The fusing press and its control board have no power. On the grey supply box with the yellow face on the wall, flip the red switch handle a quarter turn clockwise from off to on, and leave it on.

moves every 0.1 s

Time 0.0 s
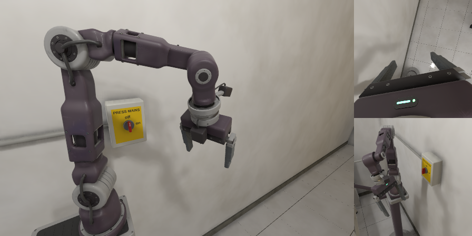C519 R521565344518592535581506442110e449495330

R500500500500500500460
R495498500501496500460
R486494500502491499460
R476489502503486499500
R468486504503483499500
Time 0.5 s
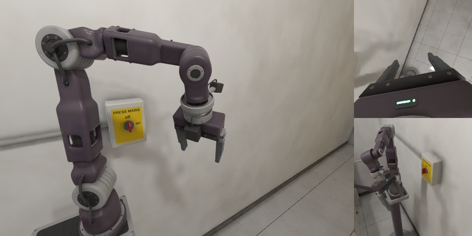C519 R516563345515591539587506451094e446494330

R463484507504482499460
R459482509504481500478
R457481512504480500500
R456481514504480500500
R455482517504481500500
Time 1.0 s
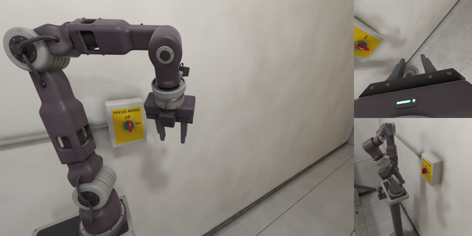C519 R493553351502588548599506486050e433495329

R454483518504481500500
R455485520504480500500
R456486522505480500500
R457489522505480500500
R459493523504481500500
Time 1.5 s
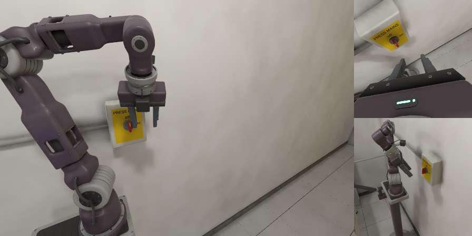C519 R471546362486584552598503520050e420498326

R463497524504481500500
R466501524504481500500
R473504521504483500500
R481505515503487500500
R490504508502493500500
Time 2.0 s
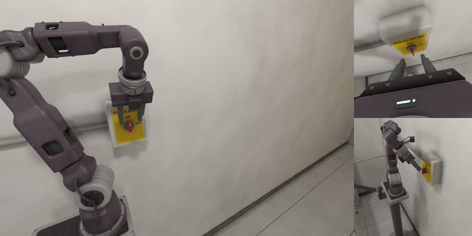C519 R458547371474582551589501545050e416499323

hold
R499500501
hold
hold
R498509506500500500482
R496518512
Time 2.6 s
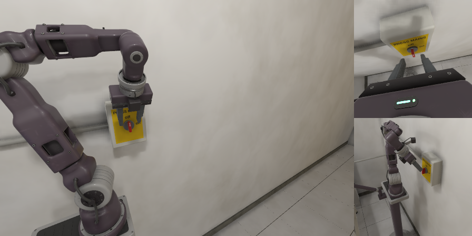C519 R456550374473582551588500547050e416499323

R494523515
R493522514
R494516511
R496511507
R499505503
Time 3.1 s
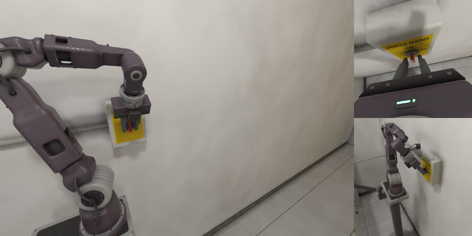C519 R454558379473582551588500547032e415500323

R500502501
hold
R500500500500500500468
hold
hold
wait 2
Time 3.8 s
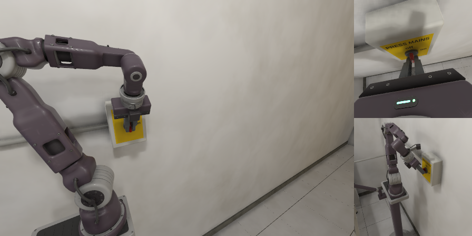C519 R454559379473582551588500547011e415500323

hold
hold
hold
R499500500497500507500
R499500500493500514500
R498499499491500518500
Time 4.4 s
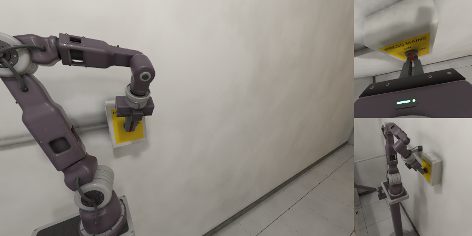C519 R453558379463581545587515546010e420498325

R498499499491499518500
R498499499491499518500
R498499499491500518500
R498499499491500518500
R498499499491500518500
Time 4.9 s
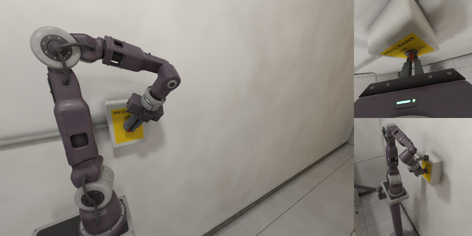C519 R453558379438571532577549541010e439494331

R498499499491500518500
R498498499491500518500
R498498499491500518500
R498498499491500518500
R498498499491500518500
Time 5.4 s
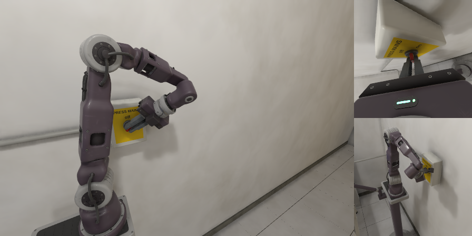C519 R452558379417552521556577530010e457496337

R498498499491500518500
R498497499491500518500
R498497499491500518500
R498497499491500518500
R498497499491500518500
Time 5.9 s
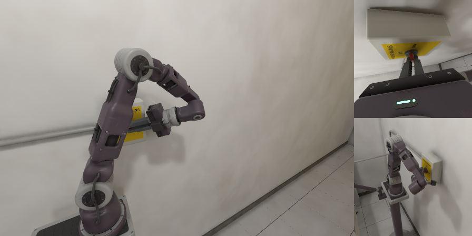C519 R452557378405527514529595515010e473501342

R498497499490500519500
R498497500490500518500
R498497500491500516500e524514504
R498497500493500514500e522512499
R499497500496500509500e513507498
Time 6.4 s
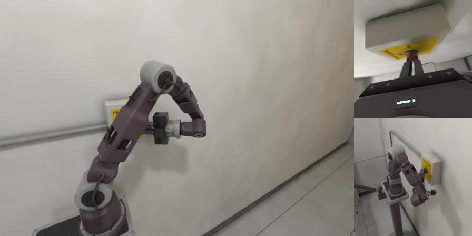C519 R452556378401501512501600500010e487508346

Re504502499
hold
hold
R499498500500500501522
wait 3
R499499500
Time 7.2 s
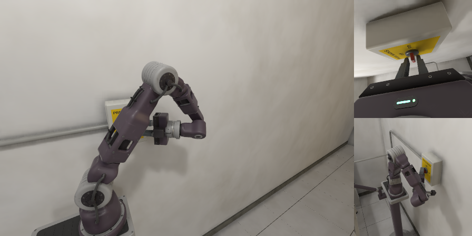C519 R452556378401500512500600500024e488509345

hold
R503501494499502497540
R510503484499506491540
R515504476498508486540
R517504473498509484538
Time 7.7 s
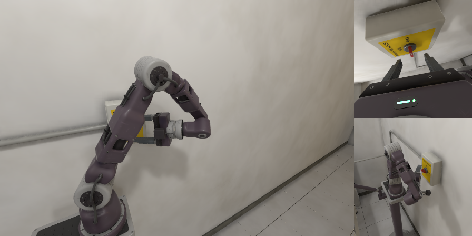C519 R455557373402510519510599498072e483505340

R517505473498509483500
R517505474498509483500
R516504475498508484500
R514503478498507485500
R510503485498505489500
